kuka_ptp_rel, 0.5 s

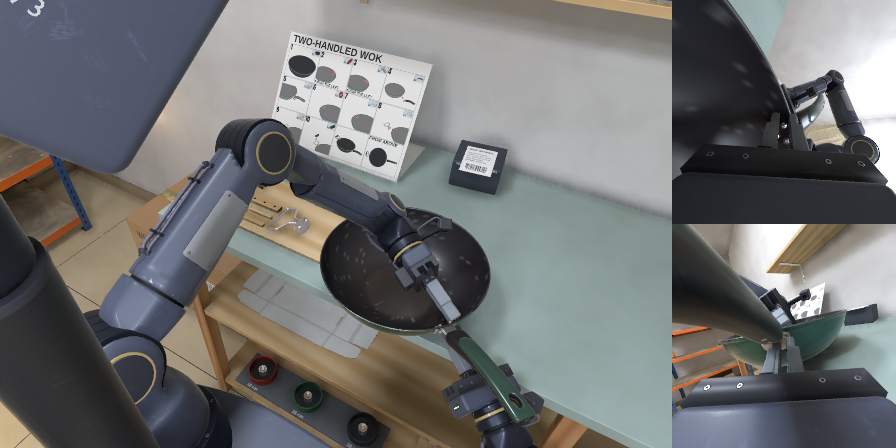R joints 74 81 43 115 61 47 7, 440 -137 66, 59 76 28, 81 -57 -15, 7. L joints -10 68 2 72 50 75 119, 465 -121 86, -45 -84 -30, -45 -8 89, 13. Torso joints 525. Base. Camera -65 -205 746, 64 38 -67, 52 -86 0

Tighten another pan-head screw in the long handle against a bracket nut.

R: GRIP(4.6)
L: PTP_REL {A1 -1.99, A2 -0.77, A3 -2.74, A4 0.65, A5 1.33, A6 -0.32, A7 14.37}
L: GRIP(9.9)
